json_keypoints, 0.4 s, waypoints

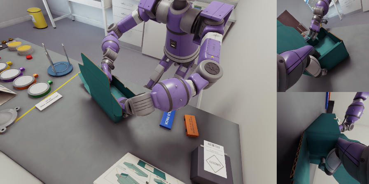R 613 -102 850, 90 -4 -44, 11 99 13, 0, tips 19 37 106, 19 51 107, 6 45 63, -10 43 56. L 616 116 832, 10 -4 -99, 8 100 -3, 19, tips 15 -35 123, 21 -69 125, 4 -69 125, -13 -68 121. Base. Camera 844 378 1378, -53 -42 -74, -68 73 8
{"right": {"points": [505.2, -96.6, 903.2, 611.7, -111.5, 849.1, 613.9, -91.7, 851.7], "thumb": [19.5, 37.0, 106.4], "index": [19.4, 51.0, 107.3], "middle": [6.2, 45.4, 62.6], "ring": [-10.1, 43.0, 55.9]}, "left": {"points": [604.1, 121.0, 950.9, 617.5, 135.9, 830.9, 614.1, 96.8, 832.1], "thumb": [15.3, -35.0, 122.7], "index": [20.6, -69.2, 125.2], "middle": [4.0, -69.3, 124.8], "ring": [-13.0, -67.9, 121.3]}, "base": [0.0, 0.0, 0.000]}

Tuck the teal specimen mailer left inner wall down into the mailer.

{"right": {"points": [505.6, -97.4, 900.6, 611.9, -112.5, 846.1, 614.1, -92.8, 848.7], "thumb": [24.9, 58.9, 92.7], "index": [24.4, 31.9, 88.6], "middle": [6.1, 45.8, 63.3], "ring": [-10.0, 43.1, 55.9]}, "left": {"points": [606.3, 141.6, 949.3, 617.2, 128.1, 830.1, 615.3, 108.5, 833.8], "thumb": [17.2, -51.1, 117.3], "index": [20.6, -53.8, 121.1], "middle": [4.0, -62.7, 122.7], "ring": [-12.0, -63.6, 120.2]}, "base": [0.0, 0.1, 0.000]}
